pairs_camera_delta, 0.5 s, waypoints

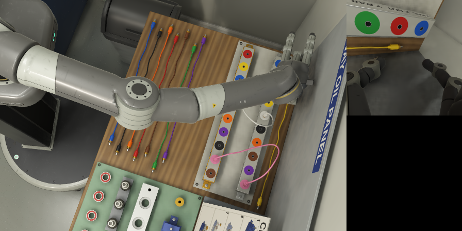R 396 -127 1411, 40 -17 90, 7 -98 -21, 74, tips 0 -50 176, 30 125 157, 0 48 178, -30 125 157. Base. Camera 1408, 0 -23 -97

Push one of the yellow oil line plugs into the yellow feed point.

position x=-1 y=-3 z=+27 rotation rx=-0.1 ry=+0.2 rz=+0.0 grip=+1 thumb thumb_x=+0 thumb_y=-1 thumb_z=+0 index index_x=+0 index_y=+0 index_z=+0 middle middle_x=+0 middle_y=+0 middle_z=+0 ring ring_x=+0 ring_y=+0 ring_z=+0 | base forward=+0 left=+0 turn_left=+0.0
